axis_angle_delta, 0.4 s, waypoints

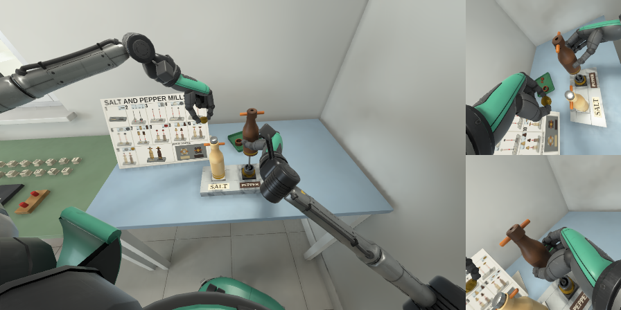R 500 123 220, 50 79 -36, 86 -52 5, 46, tips 15 14 124, 22 76 126, 3 75 125, -13 73 122, -28 90 109. L 477 282 274, 0 0 -100, -81 58 -1, 9, tips 15 -30 124, 15 -65 126, 7 -45 63, -10 -43 56, -22 -41 51. Base. Head 21 40. Camera 113 31 529, 66 28 -70, 36 -93 -3

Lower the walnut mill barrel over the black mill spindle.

right position: 0.0 0.0 -1.2; gripper: 3.2; thumb: 0.1 1.8 -0.2; index: 0.0 -1.0 -0.1; middle: 0.0 -0.6 -0.2; ring: 0.0 -0.2 0.0; little: 0.0 0.0 0.0
left position: -0.1 0.0 0.0; gripper: 0.0; thumb: 0.1 -1.5 -0.5; index: 0.3 1.5 -0.5; middle: 0.0 0.0 0.0; ring: 0.0 0.0 0.0; little: 0.1 0.0 0.0
base: 0.0 0.0 0.0
head: -0.7 -0.2
